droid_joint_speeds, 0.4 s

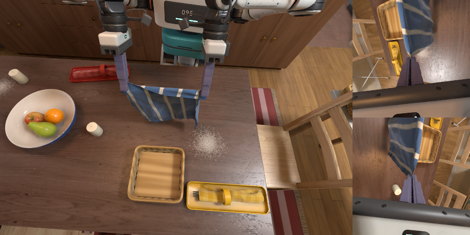R joints 118 33 -86 88 91 -91 -41, 567 -141 305, 48 7 -87, 87 11 48, 2. L joints 130 27 -100 92 100 -88 -20, 532 123 300, 46 6 -88, -88 -12 -47, 3. Torso joints 232. Base. Camera 854 82 754, -42 -7 -90, -19 98 2

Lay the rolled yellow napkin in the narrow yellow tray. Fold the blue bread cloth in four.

[-0.03, -0.14, -0.01, -0.30, 0.10, -0.10, -0.16, 1.00, -0.14, -0.07, 0.01, -0.27, 0.13, -0.07, -0.19, 0.95, 0.000, 0.000, 0.000, 0.000]
